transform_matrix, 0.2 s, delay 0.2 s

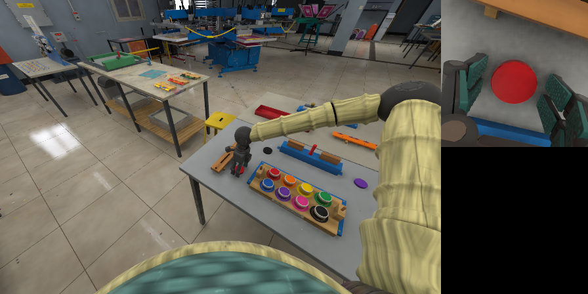R 651 -151 18, 0 1 -100, 76 -64 0, 76. Base. Head -4 43. Camera 133 -7 679, 72 -6 -69, -8 -100 0
matrix: 0.645 0.764 0.005 0.651 0.764 -0.645 0.005 -0.151 0.007 0.000 -1.000 0.018; gripper: 0.076
base: 0.000 0.000 0.000
head: -0.078 0.758

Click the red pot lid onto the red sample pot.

matrix: 0.644 0.765 0.005 0.650 0.765 -0.644 0.005 -0.151 0.007 0.001 -1.000 0.017; gripper: 0.045
head: -0.076 0.758
